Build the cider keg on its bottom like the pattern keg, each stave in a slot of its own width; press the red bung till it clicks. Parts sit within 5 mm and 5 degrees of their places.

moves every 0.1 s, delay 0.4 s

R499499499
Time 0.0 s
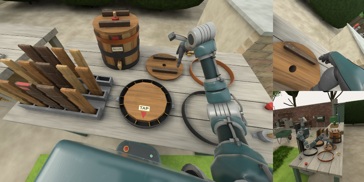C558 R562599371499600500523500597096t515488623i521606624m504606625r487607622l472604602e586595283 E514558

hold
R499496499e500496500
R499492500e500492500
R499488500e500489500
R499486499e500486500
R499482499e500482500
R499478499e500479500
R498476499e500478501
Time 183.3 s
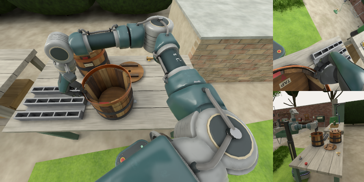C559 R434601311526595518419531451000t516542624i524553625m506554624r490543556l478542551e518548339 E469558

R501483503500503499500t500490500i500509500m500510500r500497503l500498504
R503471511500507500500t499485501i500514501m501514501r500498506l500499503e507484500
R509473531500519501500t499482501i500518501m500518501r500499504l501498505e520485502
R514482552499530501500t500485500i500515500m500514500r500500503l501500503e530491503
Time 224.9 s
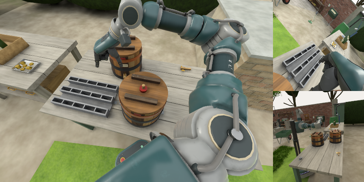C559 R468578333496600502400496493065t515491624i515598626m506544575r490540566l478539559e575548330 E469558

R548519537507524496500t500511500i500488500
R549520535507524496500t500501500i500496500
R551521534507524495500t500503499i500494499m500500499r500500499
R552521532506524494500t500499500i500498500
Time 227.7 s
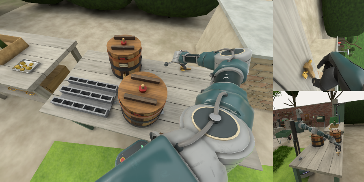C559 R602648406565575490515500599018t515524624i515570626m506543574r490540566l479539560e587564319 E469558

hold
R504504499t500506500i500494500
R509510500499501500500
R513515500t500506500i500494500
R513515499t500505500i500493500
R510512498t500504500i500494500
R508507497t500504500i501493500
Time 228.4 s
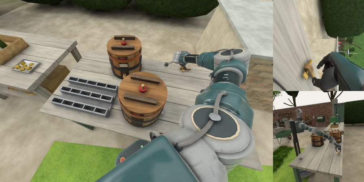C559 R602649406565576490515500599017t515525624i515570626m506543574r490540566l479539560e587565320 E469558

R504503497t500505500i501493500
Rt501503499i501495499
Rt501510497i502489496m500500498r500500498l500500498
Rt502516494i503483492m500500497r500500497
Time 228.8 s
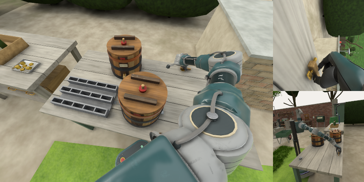C559 R607656407565575489516501599005t515532625i515560626m506543574r490540566l479539560e585568321 E469558

Rt502519493i503481492m500500497l501500497
Rt502520493i503481492m500500497r500500497
Rm500500497r500500497l501501497
R499497499m500500497
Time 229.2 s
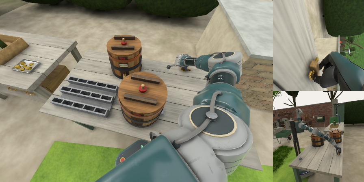C559 R608656406565575489516501599002t515533625i516558626m506543573r490540565l479539559e585569321 E469558

R499487499m500500497r500500497l500500498
R499473498m500500497l500500498
R500458498m500500497r500501497l500500498
R500447498
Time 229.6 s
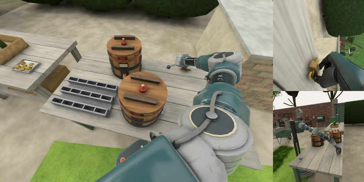C559 R608656406565575489516501599002t515534624i516557625m506544569r490540561l479540555e585569321 E469558

R500441499m500500497r500501498l500501498
R500438499
R499438499
R499437498m500501499r499501499l500501499
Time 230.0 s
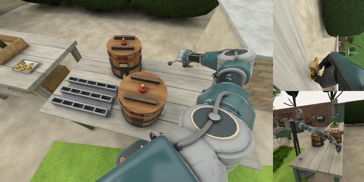C559 R608644406565575489516501599002t515534624i516557625m506544566r490541558l479540553e589564318 E469558

R500437498
R500437498
R500439498
R499441499
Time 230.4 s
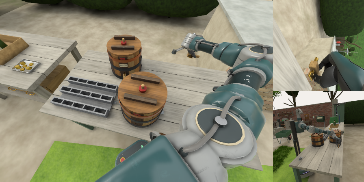C559 R608619406565576489515501599002t515534624i516557625m507544564r490541557l478541551e597556312 E469558

R499448499
R499458499
R499476498
R500491498
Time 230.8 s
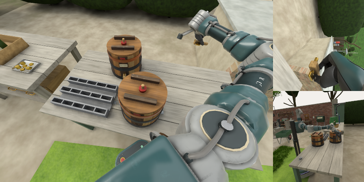C559 R608593406565576489515501599002t515534624i516557625m507545563r490542556l478542551e600553308 E469558

hold
hold
hold
B500503499
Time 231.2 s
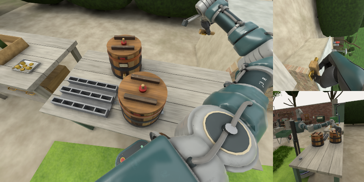C559 R608579406565576489515501599002t515534624i516557625m507545563r490542556l478542551e599551309 E469558

B499509496
B498516493
B498523490
B497530488
B497536485
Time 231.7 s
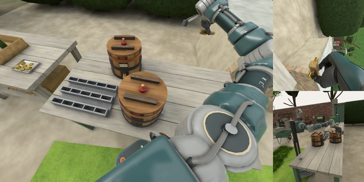C559 R608579406565575489515501599002t515534624i516557625m507545563r490542556l478542551e599551309 E469558

B497542483
B497547481
B496552479
B495556477
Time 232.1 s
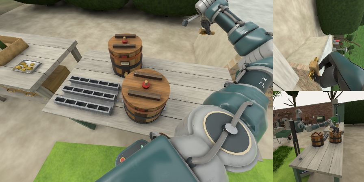C559 R608579406565575489515501599002t515534624i516557625m507545563r490542556l478542551e600551310 E469558

B495561474
Rt503519493i503482493r500501499 B495565473
B495568471
B495571471
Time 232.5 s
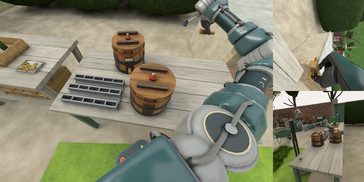C559 R608579406565575489515501599002t515534624i516557625m507545563r490542556l478542551e600551311 E469558

R499499499 B495573470
B495575469
B495576468
B495576468
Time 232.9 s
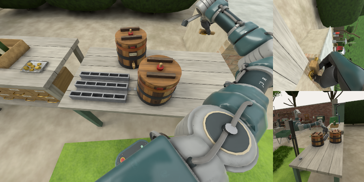C559 R608579406565575489515501599002t515534624i516558626m507545563r490543556l478542551e599551309 E469558

B495575469
B495574469
B495573470
B495572470
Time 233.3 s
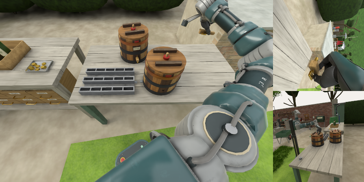C559 R608579406565575489515501599002t515535624i516558626m507545563r490543556l478542551e601551313 E469558

B495569472
B495566473
B495561474
B496557476
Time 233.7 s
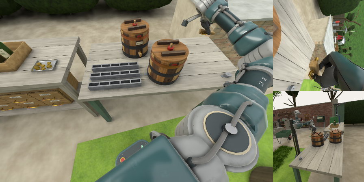C559 R608579406565575489515501599002t515535624i516558626m507545563r490543556l478542551e601551312 E469558

B496552478
B496548480
B497542482
B497536485
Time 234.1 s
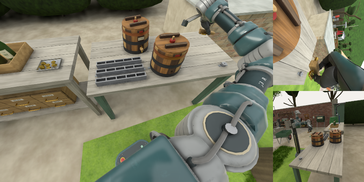C558 R608579407565575489515501599002t515535624i516558626m507545563r490543556l478542551e601551312 E469558

B498530488
B498524490
B498517493
B499510496
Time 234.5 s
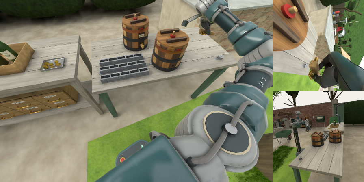C558 R608579407565575489515501599002t515535624i516558626m507545563r490543556l478542551e600551311 E469558

hold
hold
hold
hold
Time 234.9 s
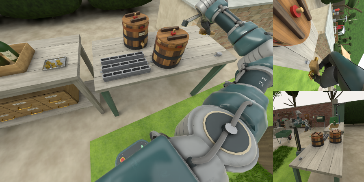C558 R608579407565575489515501599002t515535624i516558626m507545563r490543556l478542551e599551309 E469558

hold
R494507492496494502500
R489517487491487505500
R486526480485479507500
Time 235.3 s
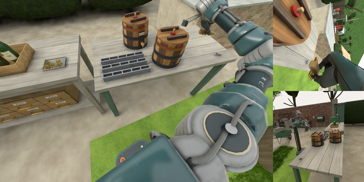C559 R608579406565575489515501599002t515535624i516558626m507545563r490543556l478542551e599551309 E469558

R483530476481474507500
R481532474479470505500
R481531475479467502500
R483530477479465498500
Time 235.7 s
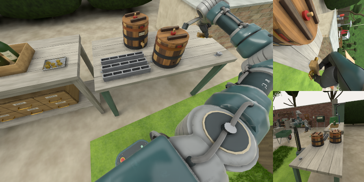C559 R605584403563577490503510599002t515535624i516558626m507545563r490543556l478542551e601551306 E469558

R486529479480465496500
R487529481482465493500
R489529484484465490500
R490529487485465487500
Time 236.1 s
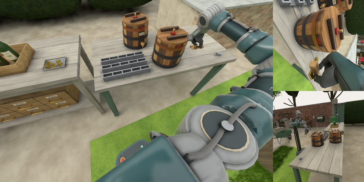C558 R599596395562578494465534587002t515535624i516558626m507545563r490543556l478542551e605551300 E469558

R491529490487465485500
R492530493490466482500
R492530496492466480500
R492531498495467478500
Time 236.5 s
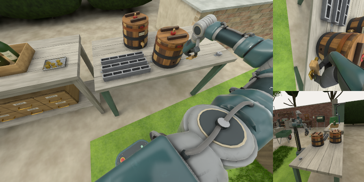C558 R593609388571570511433561543002t515535624i516558626m507545563r490543556l478542551e606551299 E469558

R492532501499469476500
R490534503503470474500
R488535505507472473500
R486534507511475474500
